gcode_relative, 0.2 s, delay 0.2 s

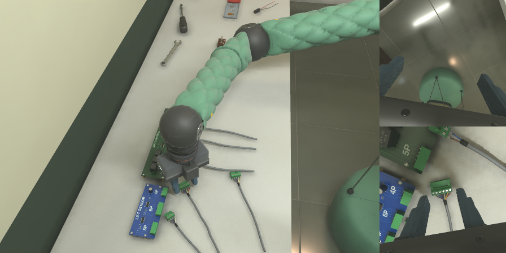R 922 -300 831, 0 0 -100, -100 9 0, 40. L 733 155 993, 0 0 -100, 0 -100 0, 110. Camera 1154 99 1532, -36 -58 -73, -83 56 -2

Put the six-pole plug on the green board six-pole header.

T1 G91 G1 X0.3 Y-0.3 Z-1.4
T2 G91 G1 X0.0 Y-0.6 Z0.1
